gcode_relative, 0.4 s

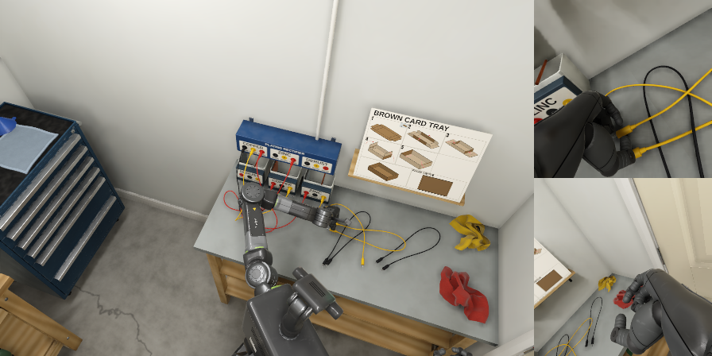R 424 -262 371, 31 85 -42, 94 -35 -1, 9, tips 17 29 106, 18 64 108, 6 43 74, -10 40 66, -22 39 59. L 502 389 20, 14 -15 -98, -72 -69 0, 9, tips 17 -30 107, 18 -64 108, 7 -44 74, -10 -41 66, -21 -39 59. Base. Camera -163 -286 1602, 25 53 -81, 90 -44 -1

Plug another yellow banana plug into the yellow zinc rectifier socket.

T1 G91 G1 X-0.5 Y0.2 Z0.2
T2 G91 G1 X1.6 Y6.3 Z-18.5 A0.2 B-0.4 C-0.4 S9.8
